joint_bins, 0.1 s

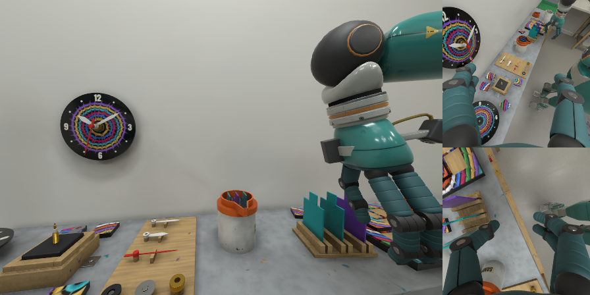R joints 85 72 -65 127 -87 103 95, 356 -257 117, -6 -24 -97, -93 36 -4, 57, tips 0 -38 146, 12 36 147, -12 36 147. L joints 43 70 20 99 -62 98 -114, 423 315 349, 27 -77 -58, -92 -38 8, 126, tips 0 75 145, 12 -74 147, -12 -74 147. Torso joints 469. Base. Camera 198 -14 237, 99 -15 -5, -15 -99 0

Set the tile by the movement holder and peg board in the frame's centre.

131 113 127 125 130 127 153 115 128 128 128 128 128 128 128 128 128 127 127 127 128 127 128 127 255 128 128 128 128 128 128 128 128 128 129 128 128 128
